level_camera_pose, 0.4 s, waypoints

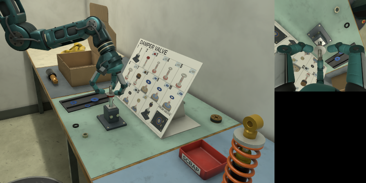R -89 374 785, 0 100 1, -79 -1 62, 43, tips 0 -30 136, 26 15 136, -26 15 136. Base. Camera 501, 1 42 91, 100 -3 0
R478593446500600501421499562043t500500500i500500500m500500500 B500500500

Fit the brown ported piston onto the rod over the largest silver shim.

R475577453499600500416499554057t500493507i507504507m493504507
